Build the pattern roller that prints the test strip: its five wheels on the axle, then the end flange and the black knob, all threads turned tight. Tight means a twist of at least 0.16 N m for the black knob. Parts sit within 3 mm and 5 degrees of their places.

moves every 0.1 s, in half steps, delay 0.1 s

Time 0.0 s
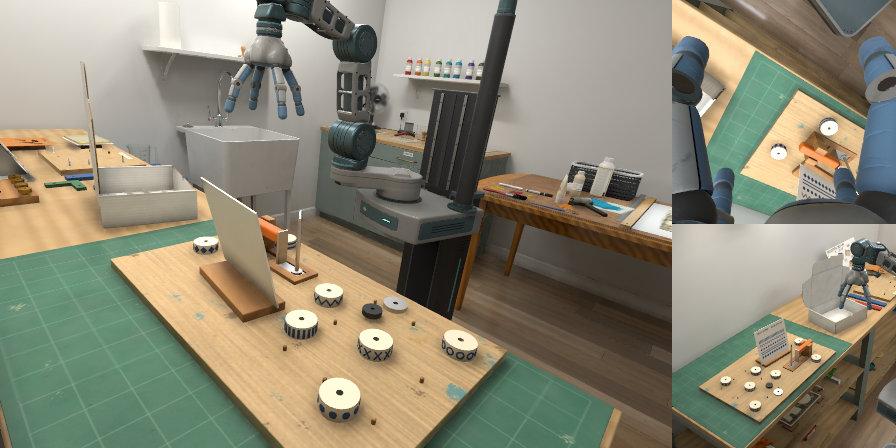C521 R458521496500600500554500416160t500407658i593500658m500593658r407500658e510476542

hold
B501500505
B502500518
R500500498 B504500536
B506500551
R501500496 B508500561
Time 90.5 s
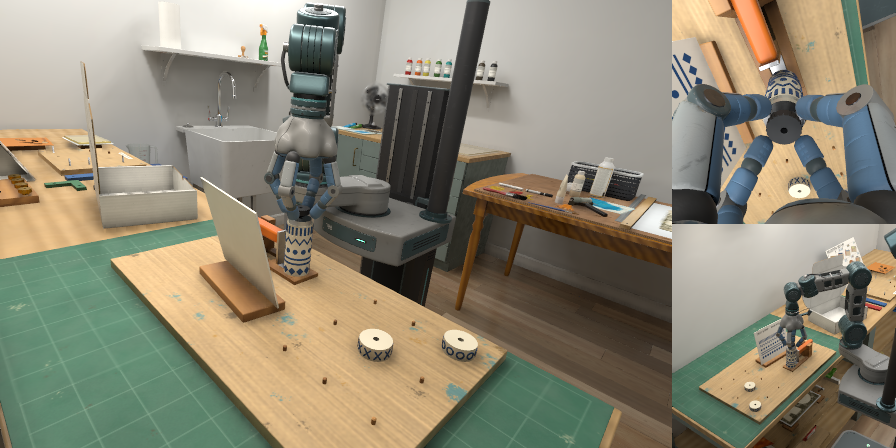C521 R489556415500600500597500475038t500471657i528500657m500528657r471500657e490475485

R500500500500384500500
R500500500500384500500
R500500500500388500500
R500500500500408500500
R500500500500432500500
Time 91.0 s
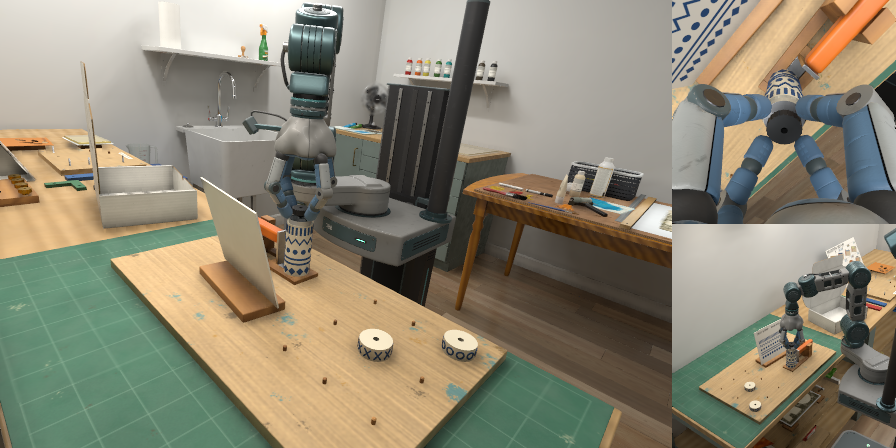C521 R489556414500600500570500572038t500471657i528500657m500528657r471500657e489475485

R500500500500462500500
hold
hold
hold
R500500500500506500500t500505500i496500500m500497500r504500500
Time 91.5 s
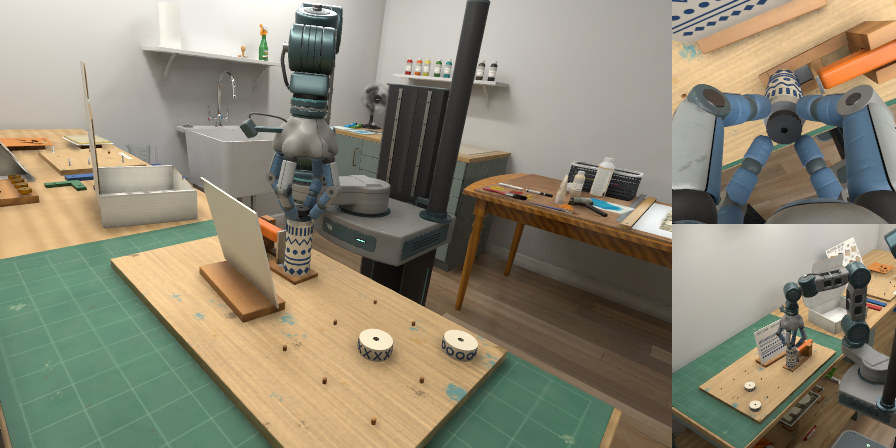C521 R489556414500600500543500590038t500471657i528500657m500528657r471500657e489475485

R500500500500516500500m500497500
R500500500500532500500i496500500m500497500
R500500500500550500500t500505500i496500500m500497500r504500500
R500500500500578500500t500505500i496500500m500497500r504500500e496502503
R500500500500600500500t500505500i495500500m500497501
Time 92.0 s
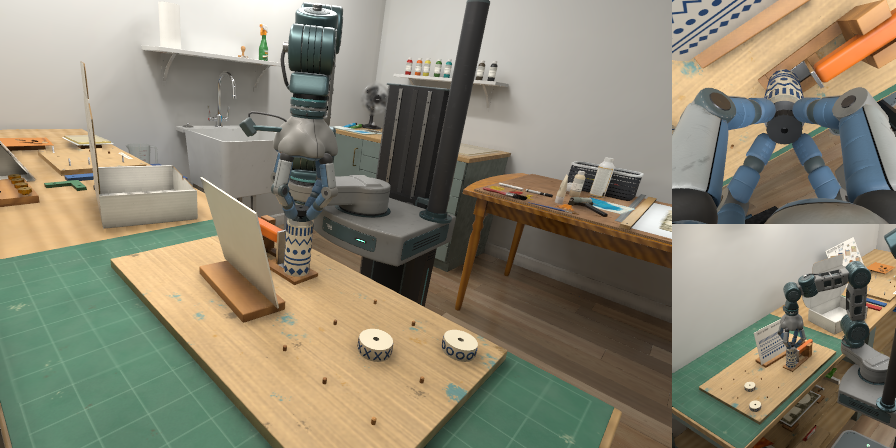C521 R489556414500600500562500578030t500476657i524500657m500525657r475500657e489475485

R500498502500610500500t500499500i501500500m500501501r504500501
R500500500500614500500t500503498i496500498m500497498r503500498
R500500500500614500500t500506497i490500495m500491496r508500496
R500500500500614500500t500510495i484500492m500486493r512500493
R500500500500614500500i485500493
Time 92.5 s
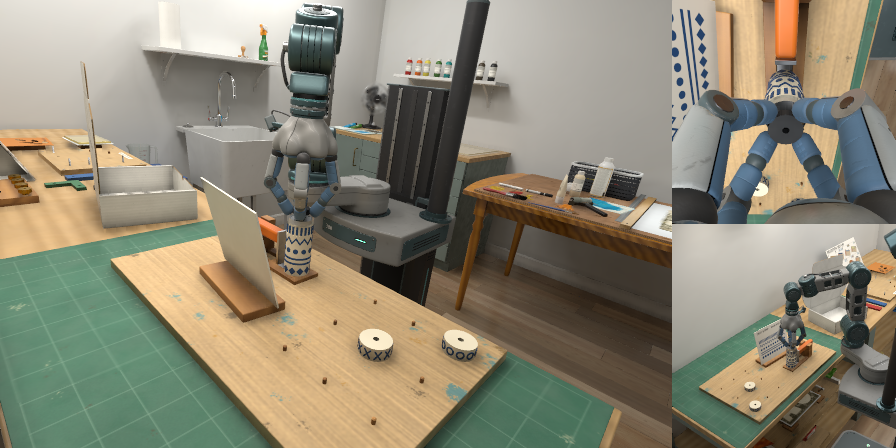C521 R489556415500600500600500493027t500479657i523500658m500524657r478500657e489476485

R500498500500614500500t500509496
R500498500500614500500i486500494r511500495
R500498500500614500500m500488495
R500498500500614500500
R502498500500614500500e502500498
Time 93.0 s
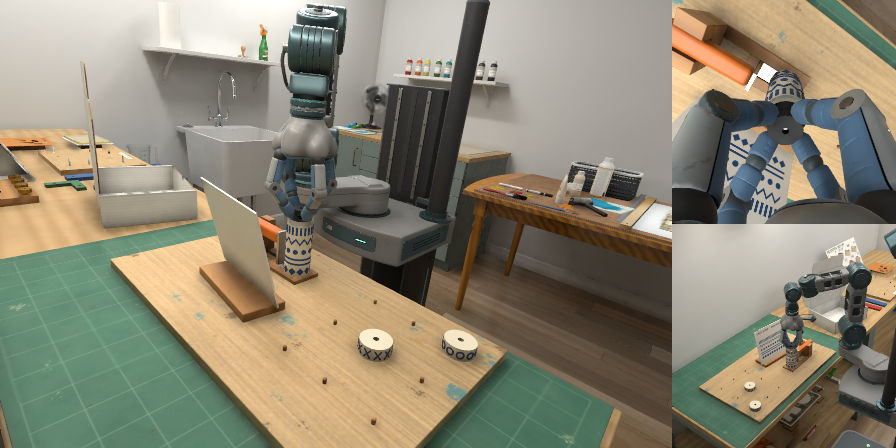C521 R489556414500600500545500411025t500480657i522500657m500523657r478500656e491475485

R500498500500614500500
R500498500500614500500
R500498500500614500500
R500498500500614500500
R500498500500614500500
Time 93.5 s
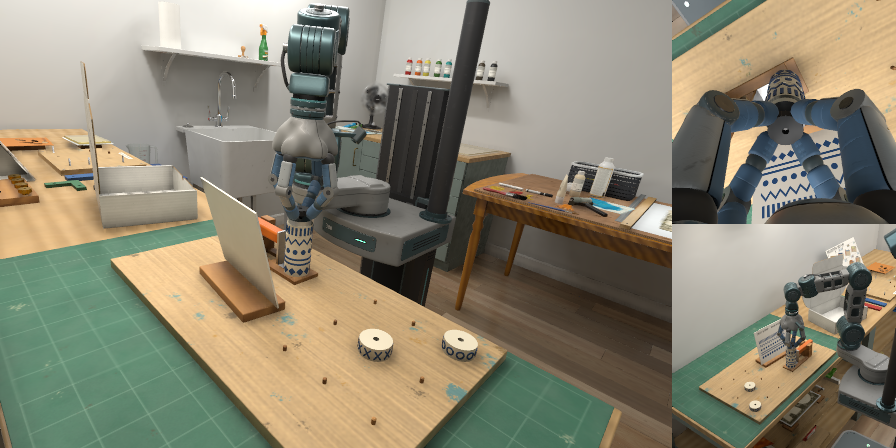C521 R489556414500600500446500416025t500480657i522500657m500524657r478500657e493475485

R500500500500614500500
R500500500500614500500
R500498502500614500500
R500498502500614500500
R500498500500614500500e512500500
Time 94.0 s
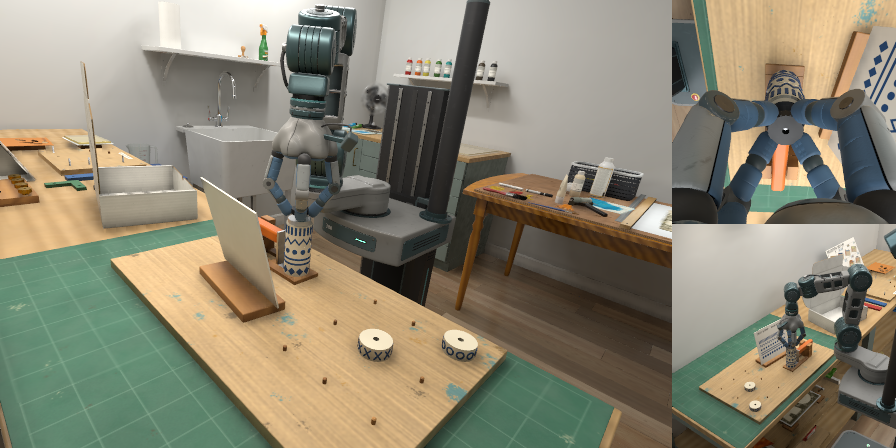C521 R489556414500600500400500503025t500480657i522500657m500524657r478500656e497476484

R500500500500614500500
R498500500500614500500
R500500502500614502500
R500500502502610500500
R498498502500592500500
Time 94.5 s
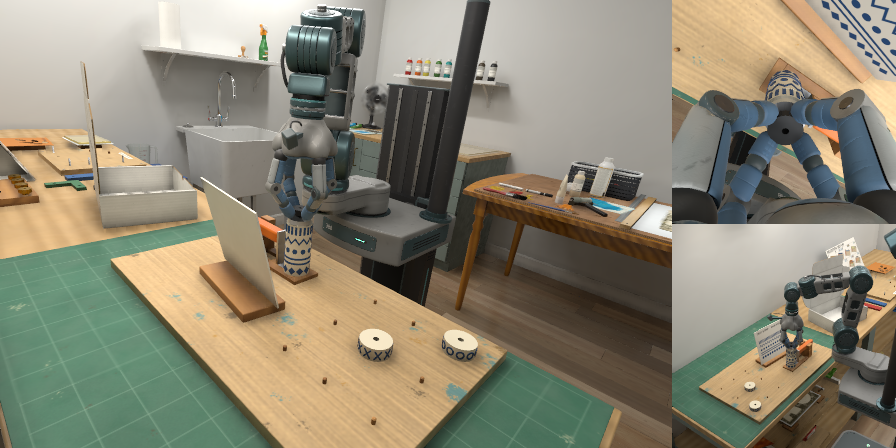C521 R489556414500600500452500588025t500480657i522500657m500523657r478500656e501476484

R498498500500568500500
R500500502500538500500
hold
hold
Rt500508497m501487494
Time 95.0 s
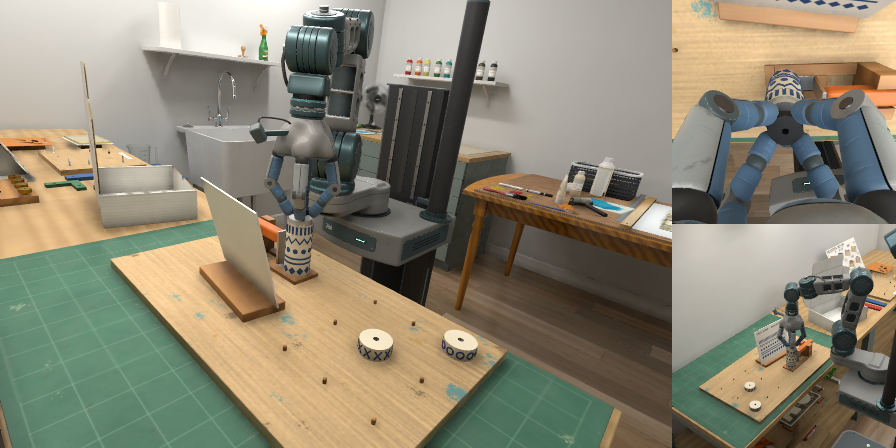C521 R489556414500600500502500600025t500480657i522500657m500523657r478500657e505476483

hold
R498498500500496500500t500504498i493500497m500494497r506500497
R498498500500490500500t500500499i499500500m500501500r500500499
R498500500500478500500t500498500i502500500m500502500r498500500
R500500500500460500500t500496500i504500500m500504500r496500500
R500500500500436500500t500496500i505500500m500504500
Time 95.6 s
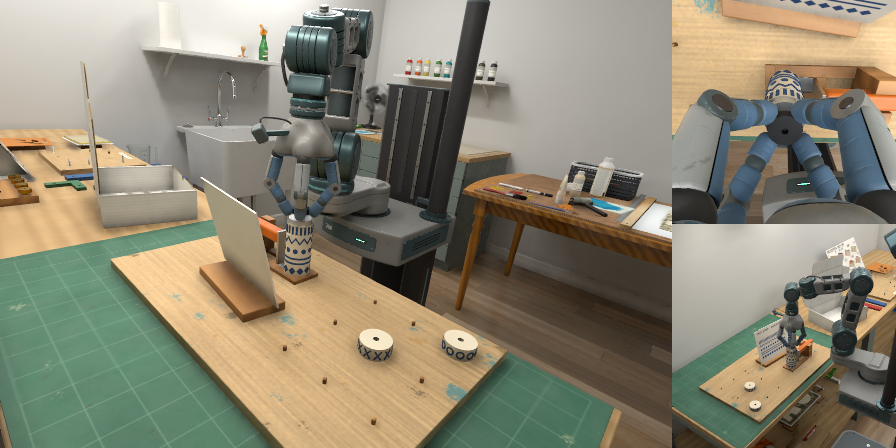C521 R489556414500600500494500600028t500478657i523500657m500525657r476500657e505476483

R500500502500410500500m500503500r497500500e475498506
R500500500500394500500t500497500m500501500
R498498500500388500500
R500498500500386500500t500498501i501500500m500500501r499500501
R500500500500386500500
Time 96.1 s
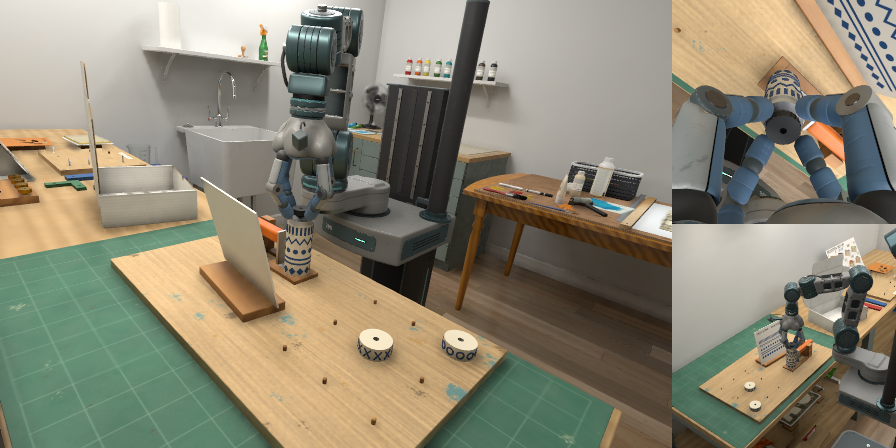C521 R489556414500600500424500565036t500473657i528500657m500528657r473500657e499476484

R500500500500386498500t500499500
R500500500500386498500r499500500
R500500500500386500500
R500500500500386500500
R500500500500386500500
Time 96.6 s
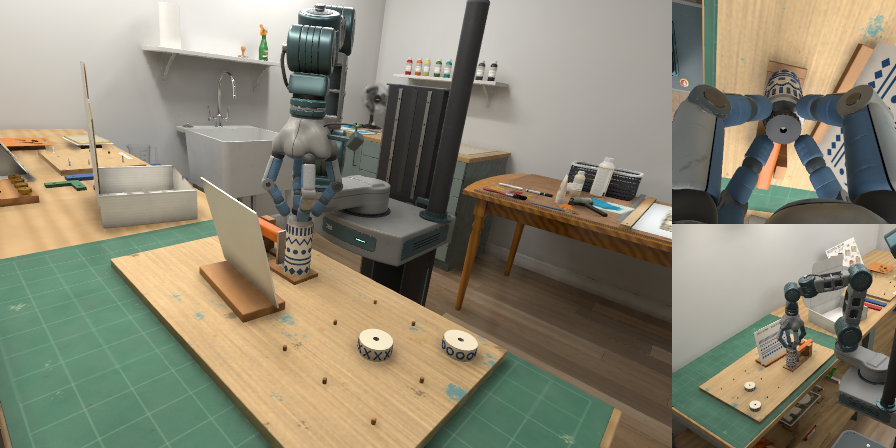C521 R489556415500600500406500467037t500472657i528500657m500528658r472500658e495475485

R500500500500388500500
R500500500500388500500
R500500500500386500500
R500500500500386500500
R500500500500386500500
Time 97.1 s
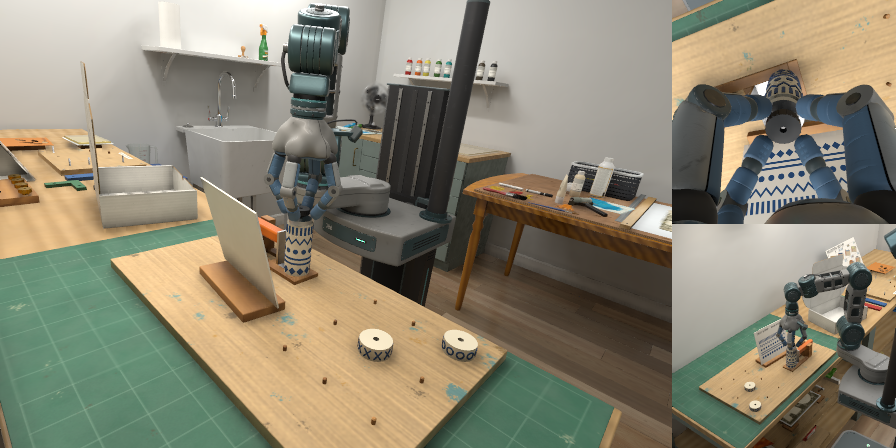C521 R489556414500600500479500402038t500472657i528500657m500528658r471500657e492475485

R500500500500386500500
R500500500500386500500
R500500500500386500500
R500500502500388500500
R500500500500388500500
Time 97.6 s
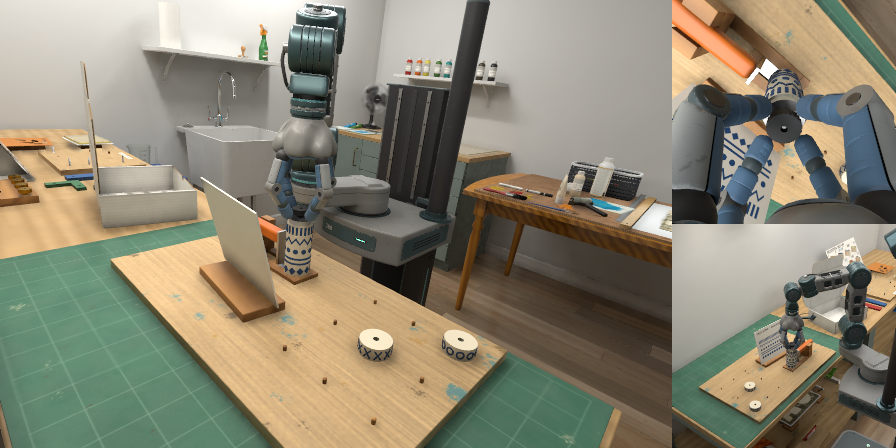C521 R489556414500600500574500433038t500472657i528500657m500528658r471500657e490475485

R500500500500386500500
R500500500500386500500
R500498500500386500500
R500498500500386500500
R500500500500386500500
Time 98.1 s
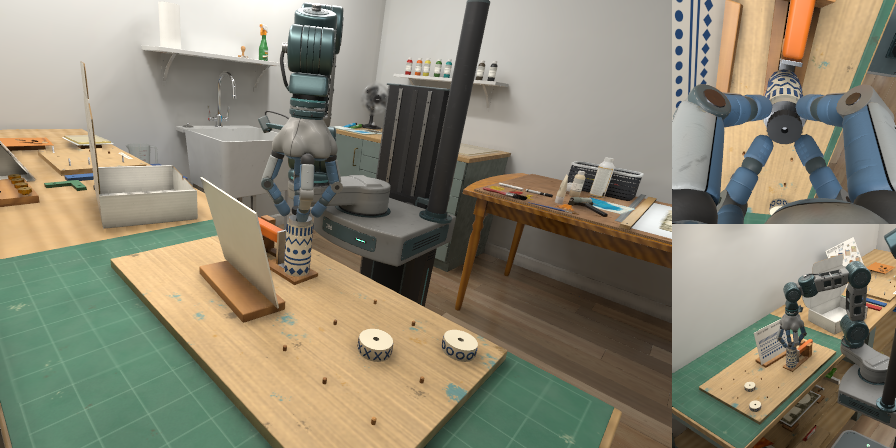C521 R489556414500600500596500528038t500472657i528500657m500528658r471500657e489475485

R500500500498398500500
R500500500498418500500
R500500500500448500500
R500500500500476500500
hold
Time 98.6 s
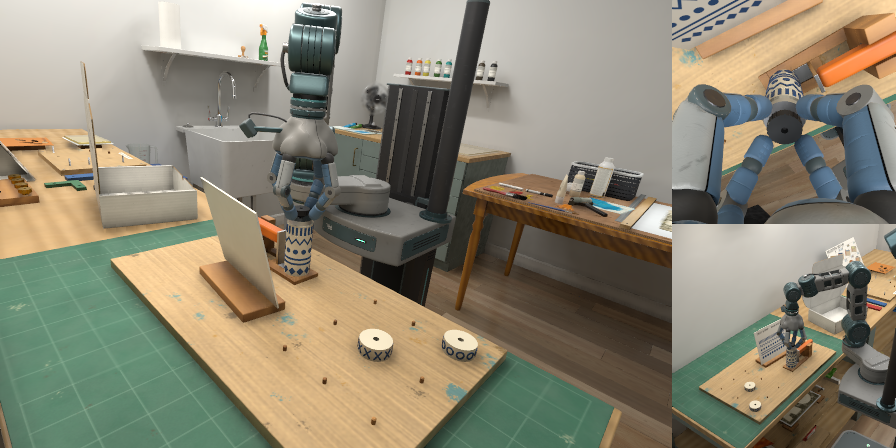C521 R489556414500600500546500589038t500472657i528500657m500528658r471500657e488476485

hold
R498500500500508500500t500504500i495500500m500494500r505500500
R500500500500516500500
R500500500500532500500t500504500i495500500m500494500r505500500
R500500500500550500500t500504500i495500500m500494499r505500500
